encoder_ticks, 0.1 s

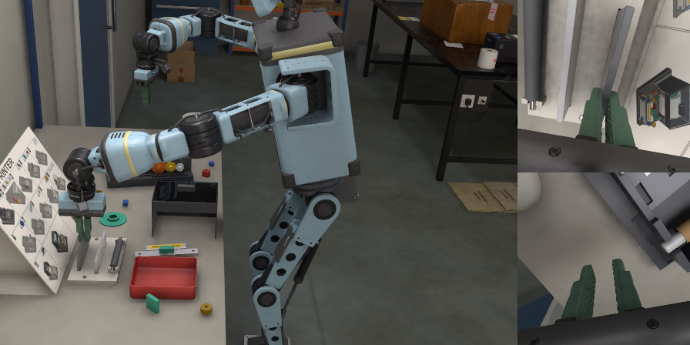R joints 111 42 -99 96 94 -85 -110, 499 -222 199, 0 0 -100, 27 96 0, 21. L joints 94 40 -99 42 96 -74 91, 593 462 63, 0 0 -100, 100 -1 0, 6. Torso joints 488. Base. Camera 283 1873 959, -9 -89 -44, -100 6 7
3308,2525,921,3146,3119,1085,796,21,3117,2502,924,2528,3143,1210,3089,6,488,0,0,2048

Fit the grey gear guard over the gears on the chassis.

3307,2525,920,3146,3119,1086,796,21,3161,2534,916,2602,3137,1180,3119,0,489,0,0,2048
